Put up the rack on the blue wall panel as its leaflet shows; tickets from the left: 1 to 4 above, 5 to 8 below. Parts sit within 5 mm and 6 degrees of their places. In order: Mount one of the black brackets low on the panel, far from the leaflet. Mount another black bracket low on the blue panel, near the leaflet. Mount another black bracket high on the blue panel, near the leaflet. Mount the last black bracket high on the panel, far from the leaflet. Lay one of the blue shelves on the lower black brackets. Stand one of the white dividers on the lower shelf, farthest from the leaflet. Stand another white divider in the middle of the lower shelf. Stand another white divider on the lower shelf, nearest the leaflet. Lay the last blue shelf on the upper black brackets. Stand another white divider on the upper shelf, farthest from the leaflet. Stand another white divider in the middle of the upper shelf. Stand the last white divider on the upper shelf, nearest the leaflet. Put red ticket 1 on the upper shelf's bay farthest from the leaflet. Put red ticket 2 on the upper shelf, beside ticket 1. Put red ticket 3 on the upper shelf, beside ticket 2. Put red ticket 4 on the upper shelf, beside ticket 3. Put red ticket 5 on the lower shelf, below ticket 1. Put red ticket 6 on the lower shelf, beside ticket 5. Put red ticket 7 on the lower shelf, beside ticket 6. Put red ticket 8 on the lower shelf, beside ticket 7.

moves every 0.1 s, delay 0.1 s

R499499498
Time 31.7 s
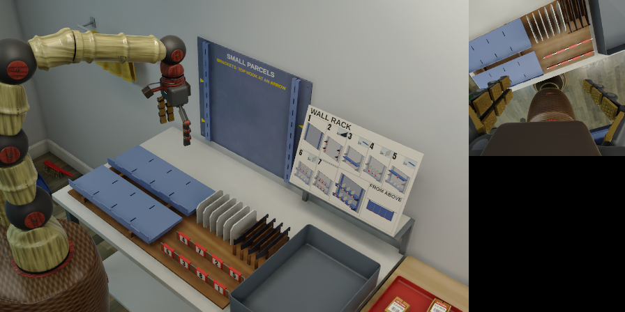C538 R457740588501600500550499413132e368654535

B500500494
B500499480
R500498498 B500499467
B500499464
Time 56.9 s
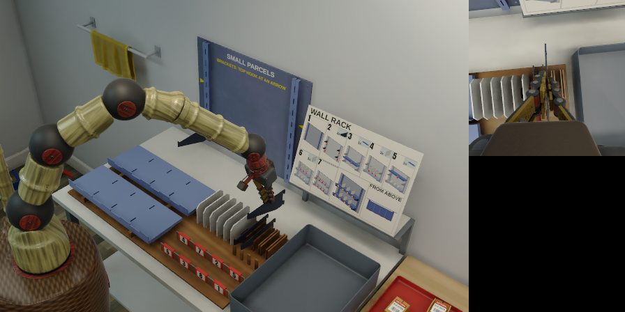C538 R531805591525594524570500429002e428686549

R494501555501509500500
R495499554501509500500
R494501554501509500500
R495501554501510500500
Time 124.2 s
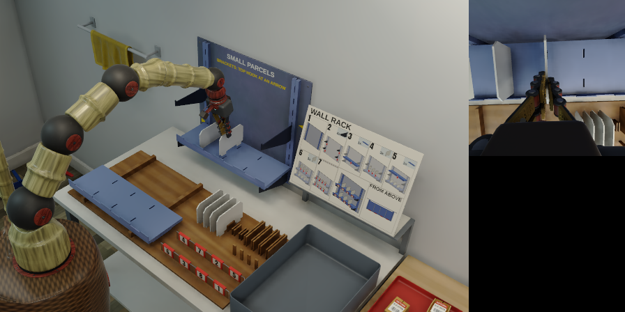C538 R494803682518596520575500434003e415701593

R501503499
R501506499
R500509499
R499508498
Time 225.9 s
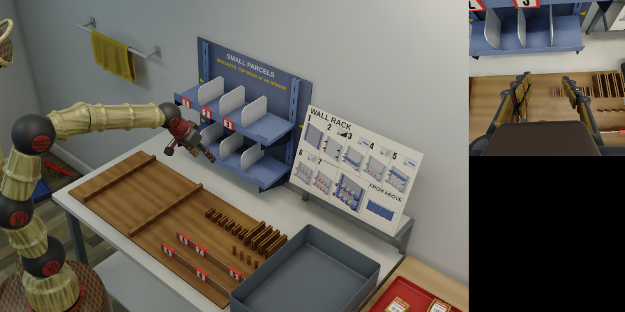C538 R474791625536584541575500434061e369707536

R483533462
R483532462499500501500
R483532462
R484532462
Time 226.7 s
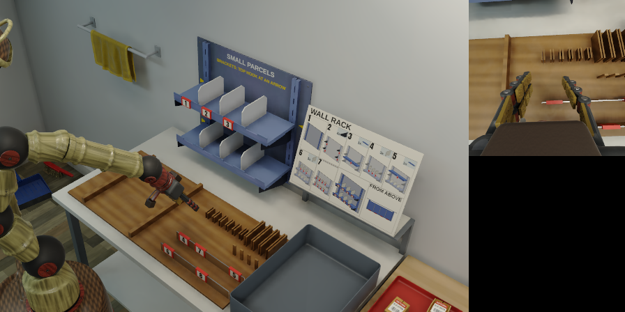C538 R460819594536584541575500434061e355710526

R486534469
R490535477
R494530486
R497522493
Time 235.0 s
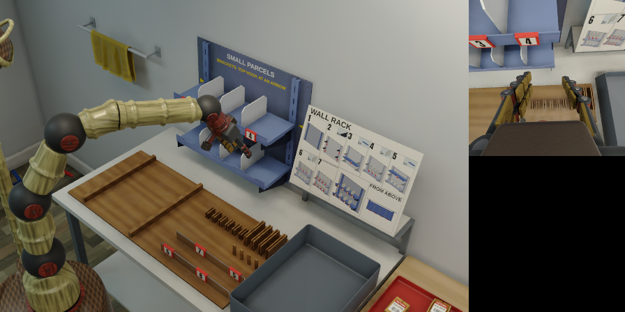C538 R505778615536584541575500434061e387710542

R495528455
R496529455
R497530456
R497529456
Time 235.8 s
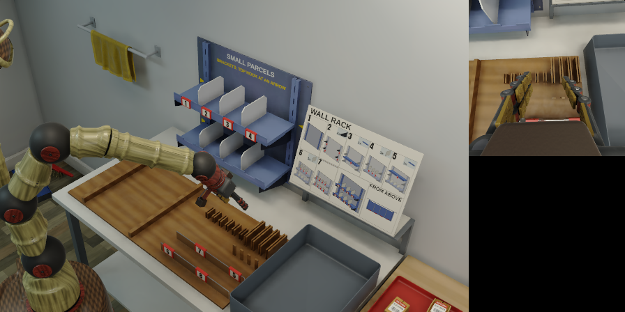C538 R502804579536584541575500434061e381711532

R496530456
R496529456
R496529457
R496530457
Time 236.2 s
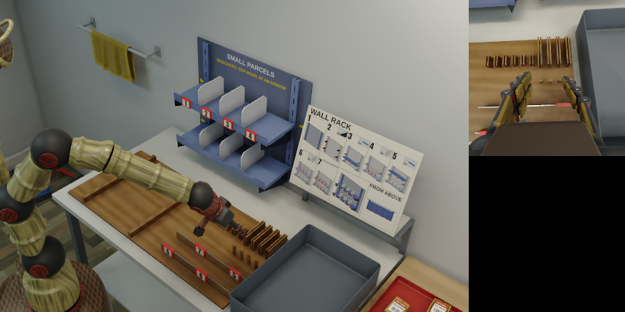C538 R501817560536584541575500434061e382713529

R496530458
R497531464
R497532473
R497529485498500501500
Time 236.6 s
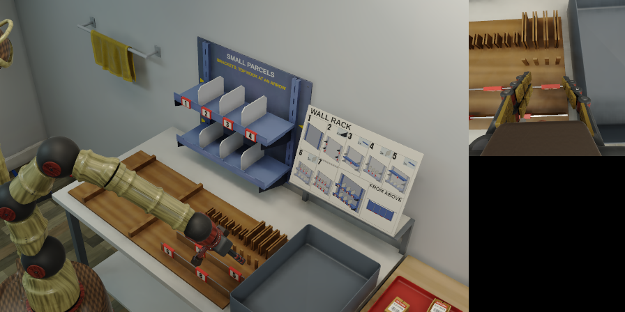C538 R500831544536584541575500434061e387716525

R498521494
R499511499
hold
hold
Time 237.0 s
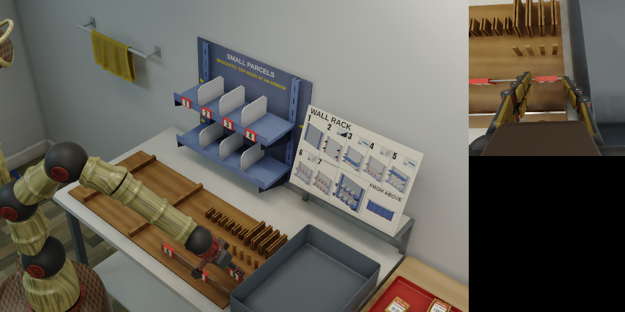C538 R500839542535585540575500434061e391719523

R498498501
hold
hold
R499499501
R498499502
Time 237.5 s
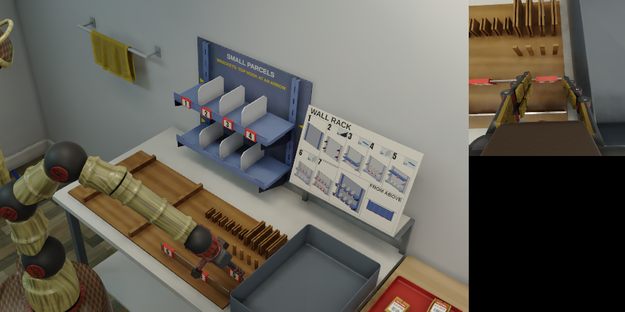C538 R500839542535585539575500434061e391719523

hold
hold
hold
R499504500
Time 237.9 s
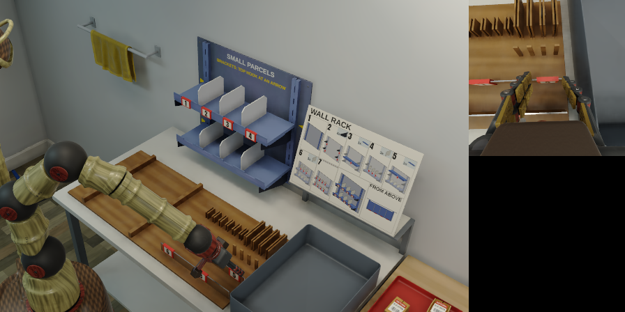C538 R500839542535585539575500434061e391719524

R499510500
R499512500
R500509499500501499500
R499505499
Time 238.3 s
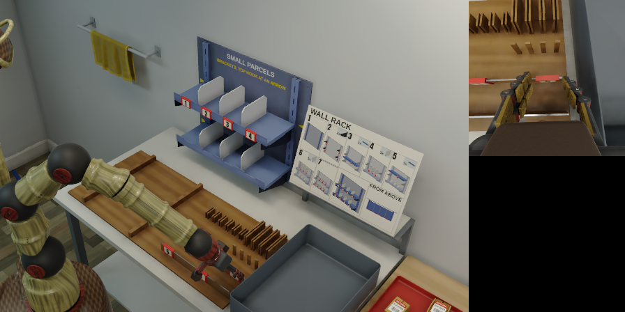C538 R500843542535585539575500434061e393721523

R498503500
R499501500
R499500500
hold
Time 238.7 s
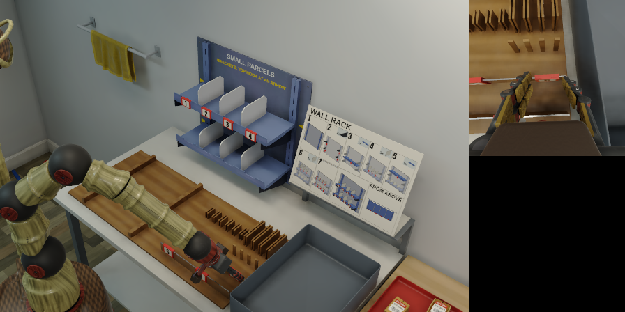C538 R500845542536585539575499434061e394722523

R499498500500500500477
hold
hold
hold
hold
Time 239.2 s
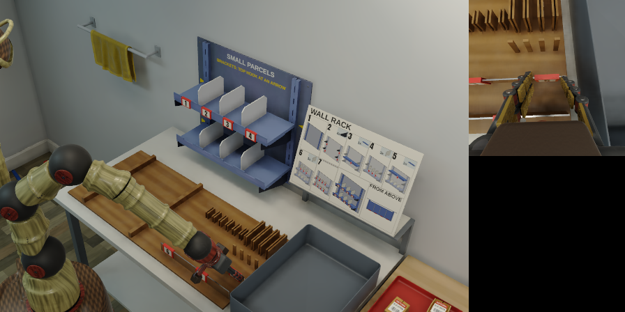C538 R500845542536585539575499434052e394722523

hold
hold
hold
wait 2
R499487500
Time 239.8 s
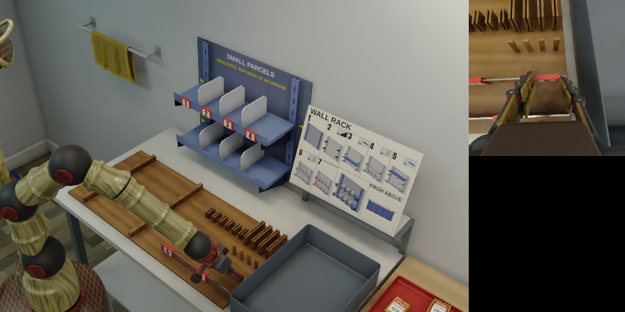C538 R500845542536585539575499434049e394722523

R499475500
R499463501
R497461503
R494464514
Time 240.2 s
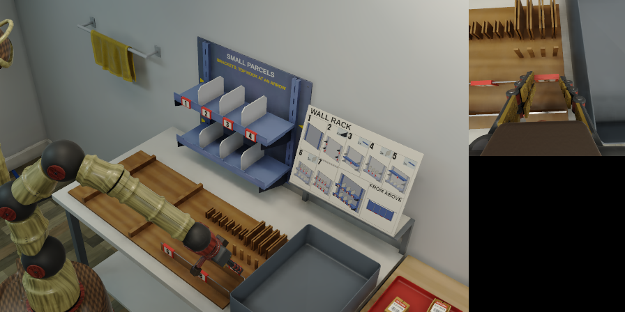C538 R500835542536585539575499433049e389719524

R489472526
R483483540
R480490547
R478494550501499500500
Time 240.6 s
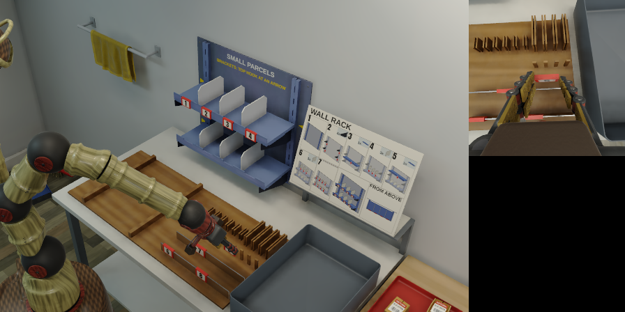C538 R495825555536585538574499433049e381714527

R478494550
R478495550
R479495550
R479495550
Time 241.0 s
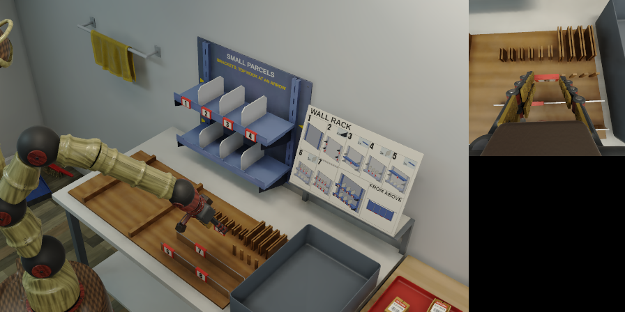C538 R486823576536585539575499434049e374712530

R478495550
R478494549
R478495549
R479494549
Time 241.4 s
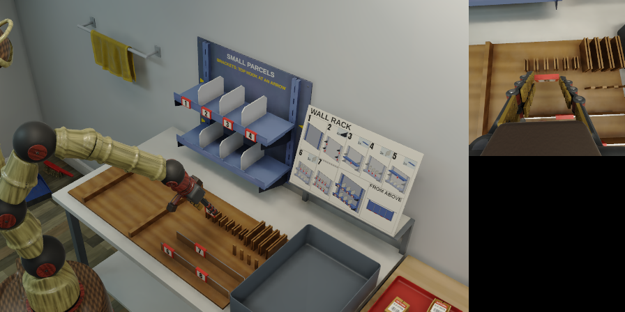C538 R477822598536585539575499434049e370711533

R479495550
R479495550
R479495549
R479494549
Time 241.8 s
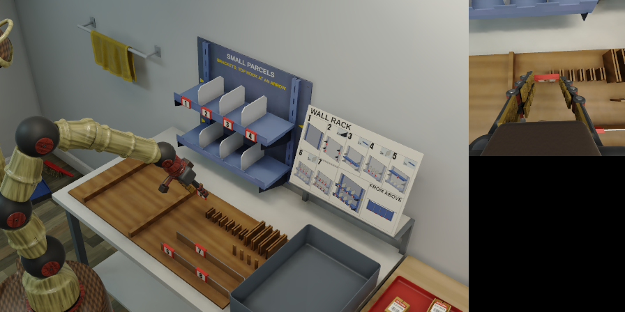C538 R468820619536585539575499434049e371709537

R479494549
R478495550
R478495550
R479495549
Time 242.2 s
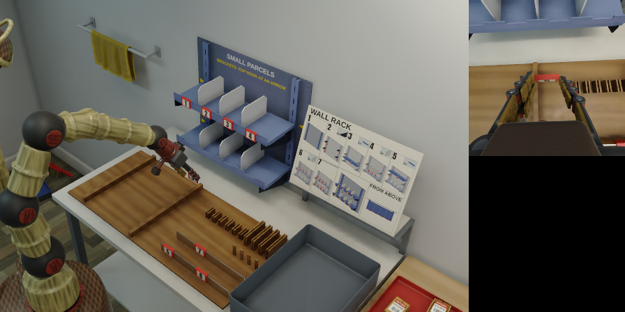C538 R460819640536585539575499434049e373710544

R479495549
R479495549502499500500
R479495549
R479494549
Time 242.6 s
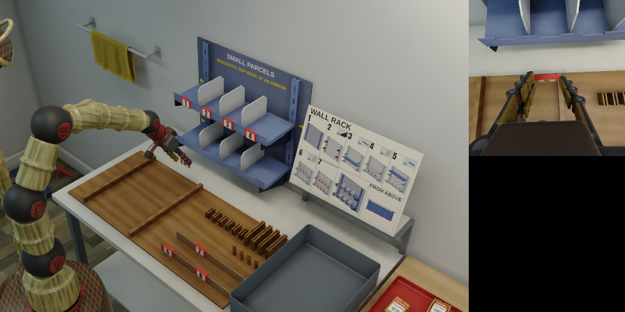C538 R451817662536584540575500434049e375712554

R480494549
R486495545
R494497539
R504499531
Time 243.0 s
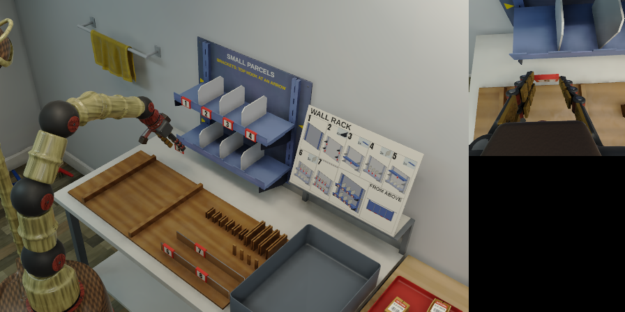C538 R444816682536584540575500434049e376716566

R511499526
R514499520
R513499515
R508499508
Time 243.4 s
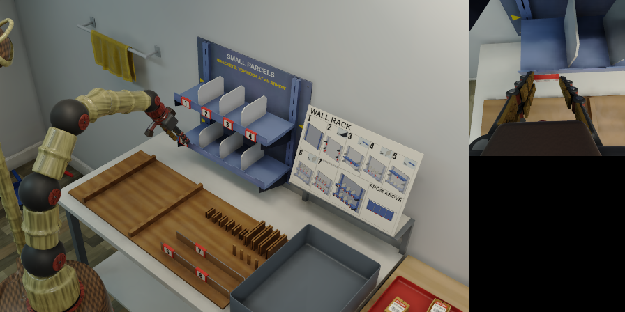C538 R449816693535584540575500434049e380720576

R503497502501500499500
hold
hold
hold
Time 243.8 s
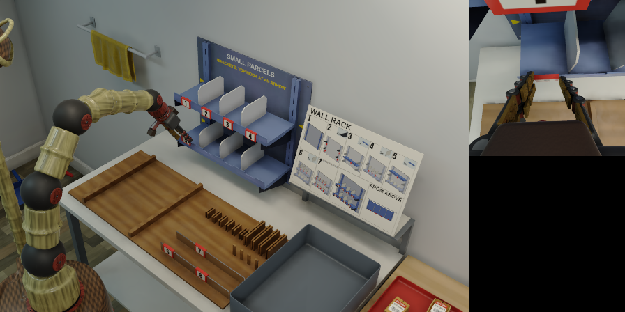C538 R450816694536584541575500434049e382721578

hold
R500498498
hold
R500498497
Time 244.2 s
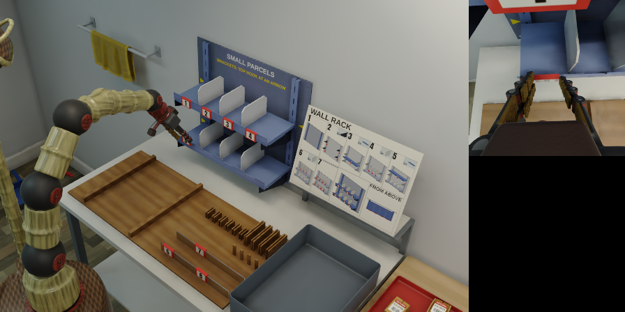C538 R450816694536584541575500434049e382721578

R500498498
hold
hold
R501501501
R503504503
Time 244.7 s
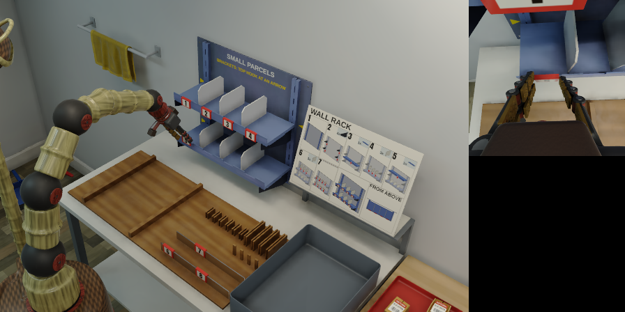C538 R450816694536584541575500434049e382721577

R503507503
R502507502
R501507500
R500506499
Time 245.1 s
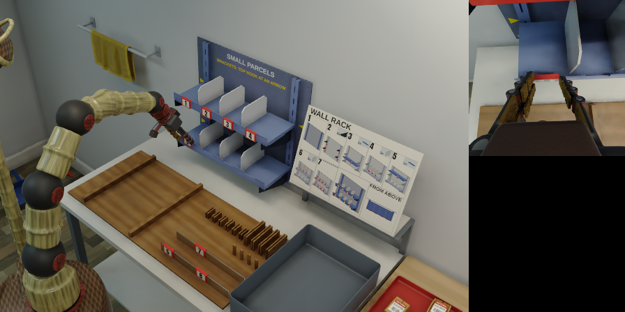C538 R452820696536584541575500434049e383723580

R499504498
hold
hold
hold
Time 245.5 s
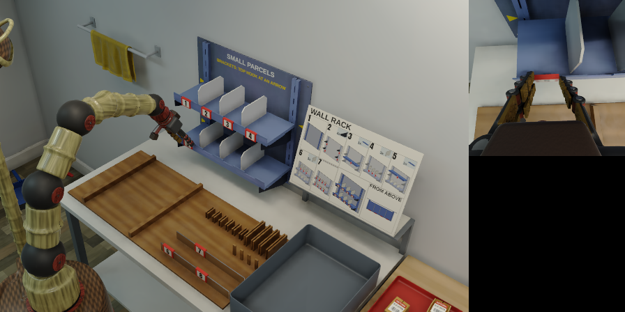C538 R452822696536584541575500434049e383724580

R500499499500500500512
hold
hold
hold
hold
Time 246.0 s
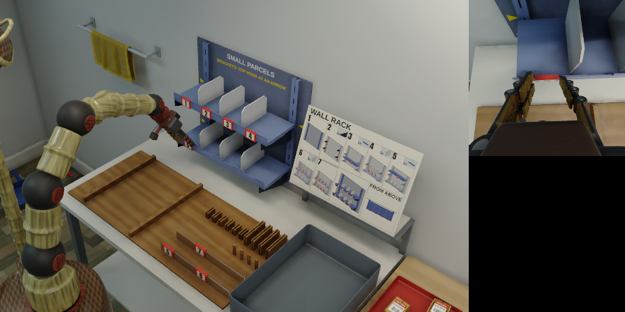C538 R452822696536584541575500434056e383724580

hold
hold
hold
R494490492
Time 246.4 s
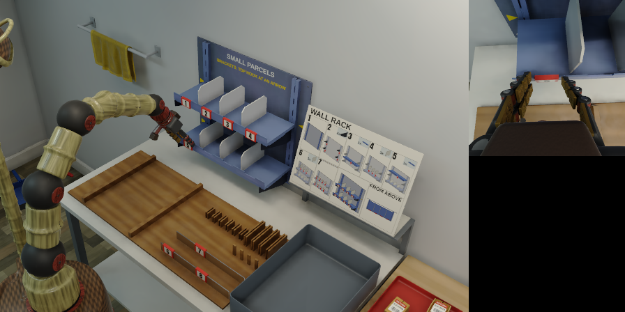C538 R452822696536584541575500434061e383724580

R489482484
R487481469
R490489456
R495498447
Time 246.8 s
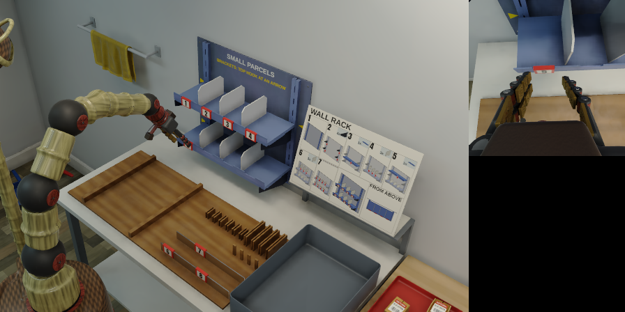C538 R448817687536584541575500434061e380719574

R497503445
R498506443
R498505444
R498505443
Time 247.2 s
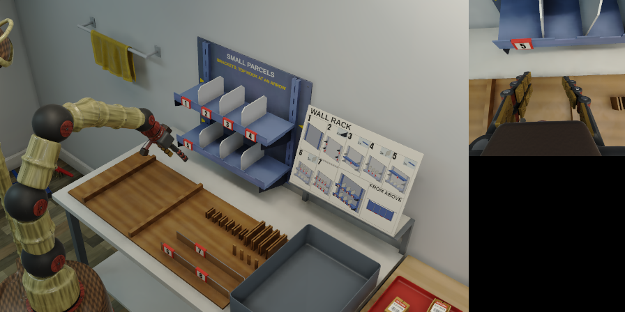C538 R447819664536583542575500434061e375713557

R497505443
R497505443498501501500
R498505443
R498505444
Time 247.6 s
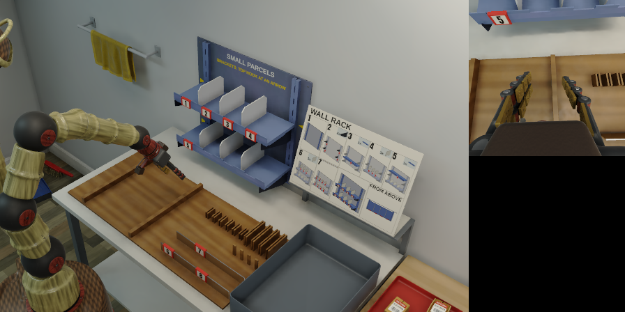C538 R445822641536584541575500434061e368709542

R498505443
R498504443
R498505443
R498506443
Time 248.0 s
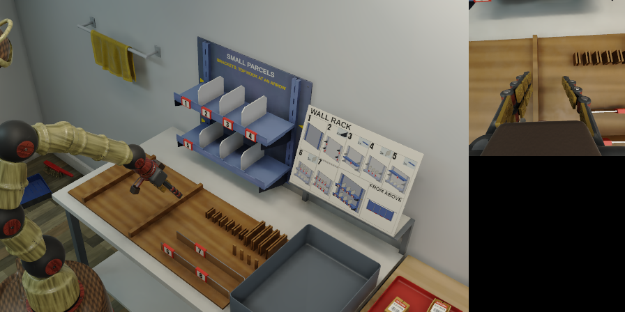C538 R445825617536584541575500434061e359708530

R498506443
R499505443
R499505443
R498505443
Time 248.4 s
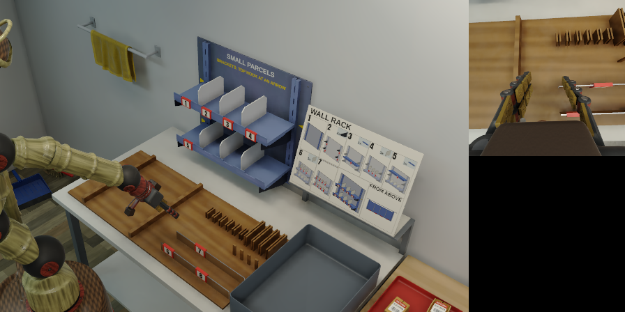C538 R444827594535584541575500434061e347711521

R498506444
R499512451
R500518461
R500521476
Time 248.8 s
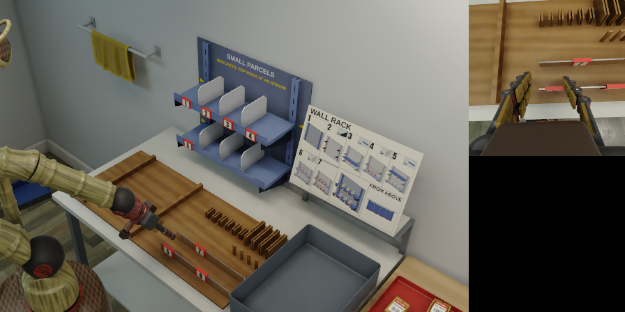C538 R443832573535584541575500434061e335716520

R500520488
R500512495
hold
hold
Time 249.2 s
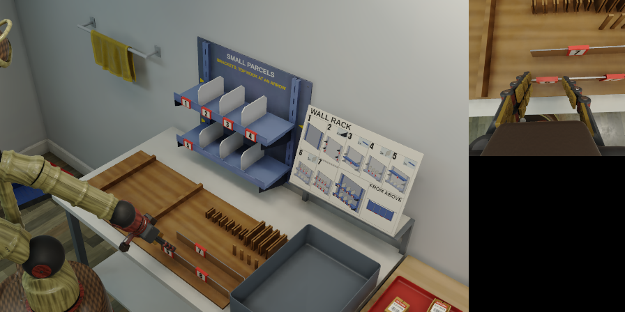C538 R443839568535584540575500434061e337718523

hold
R500505499
R500511500
R499512499
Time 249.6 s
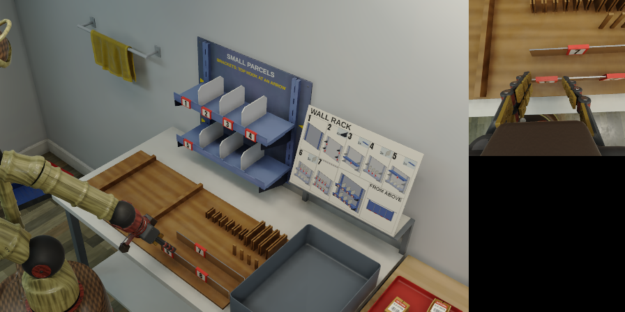C538 R443841568535585540575500434061e337718523

R499509499
R499506498
R500504499
R500501499
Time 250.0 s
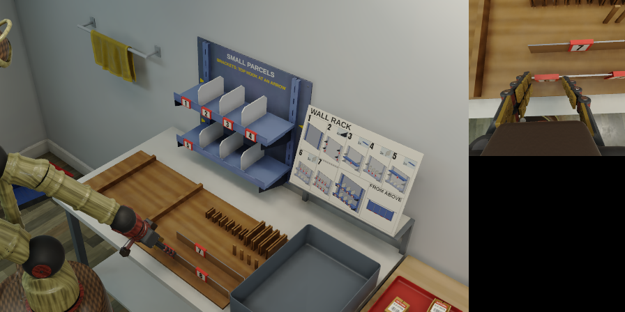C538 R443845568536585540575500434061e340720523

hold
hold
R499498499500500500477
hold
hold
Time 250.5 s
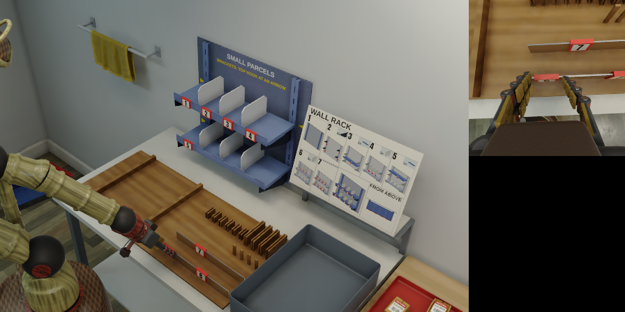C538 R443845568536585540575499434061e340720523

R500499499
hold
hold
hold
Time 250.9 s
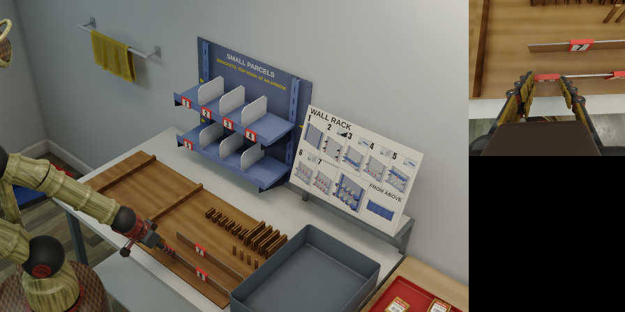C538 R443845568536585540575499434049e340720523

hold
R499488499
R499476499
R500465499
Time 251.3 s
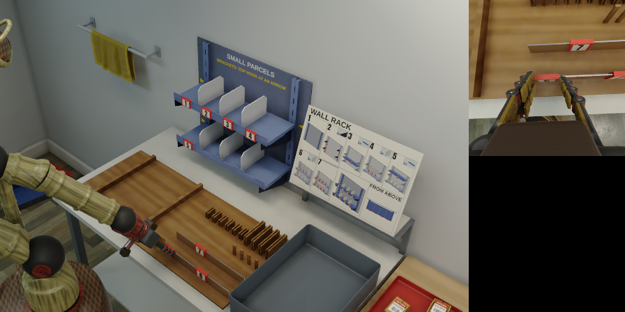C538 R443844568536585540575499434049e339720523

R501463501
R503464511
R505469523
R508479537
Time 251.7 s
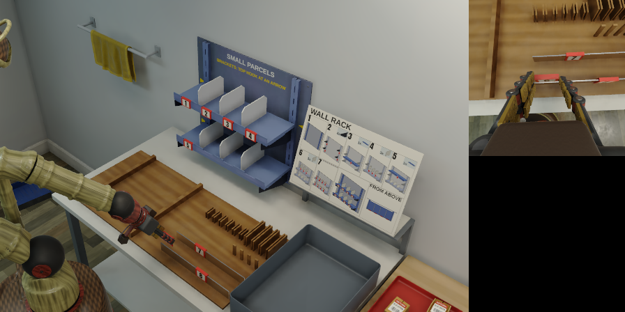C538 R443830570536585539575499434049e333716521

R510488546
R510493551
R509493551
R508493551
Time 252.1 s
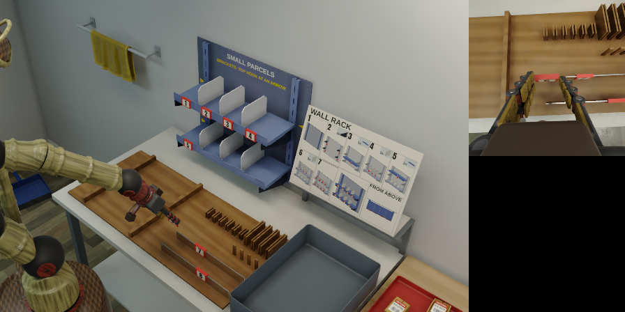C538 R447824588536585538575499433049e344711520

R509493551
R509492551
R509493551
R509492551
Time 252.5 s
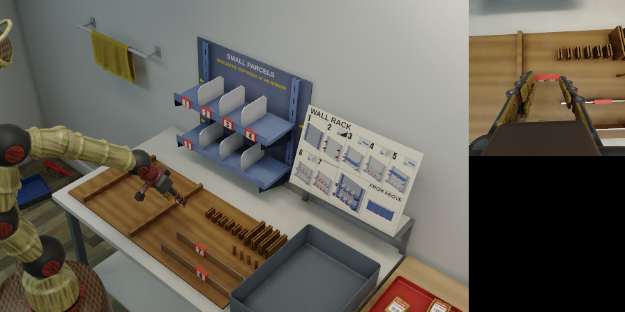C538 R451822610536585539575499433049e357708527

R510493551
R510493550
R510493550502499499500
R509493550
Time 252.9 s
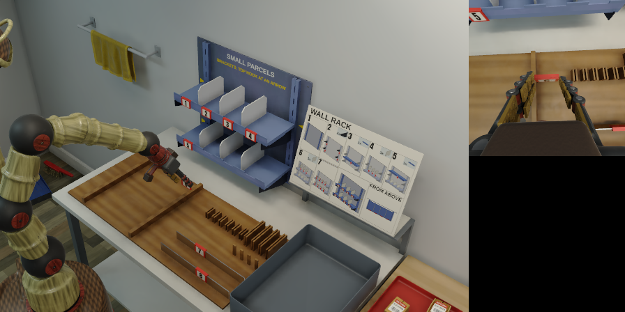C538 R456819632535585539575499433049e368709539

R509493550
R510493550
R511493548
R512495541
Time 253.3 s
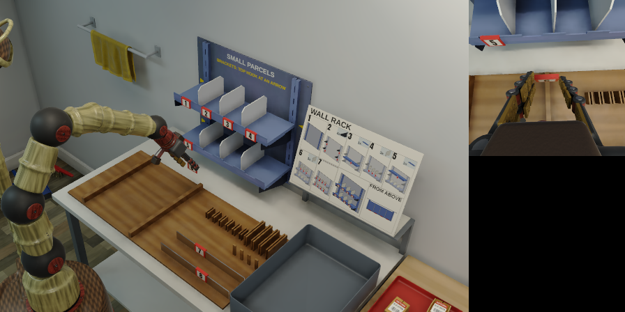C538 R460817654536585540575499434049e377712553

R513496534
R515497527
R516498522
R515499518
